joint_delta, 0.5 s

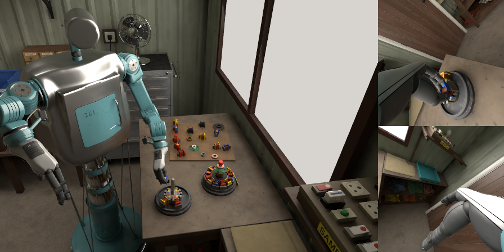R joints 59 65 -20 115 69 -99 31, 451 -375 437, 0 0 -100, 100 0 0, 96, tips 15 -12 123, 21 106 124, 4 106 125. L joints 10 17 -32 116 18 -71 -26, 410 92 105, 26 17 -95, -52 85 1, 13, tips 15 -33 124, 24 -61 125, 7 -61 126. Torso joints 408. Base. Camera 1038 -567 960, -51 67 -54, 79 62 2

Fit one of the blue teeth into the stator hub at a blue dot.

R499501501500501501500500 L529451465423476530496487t502482493i499508497m499510496 B500500500
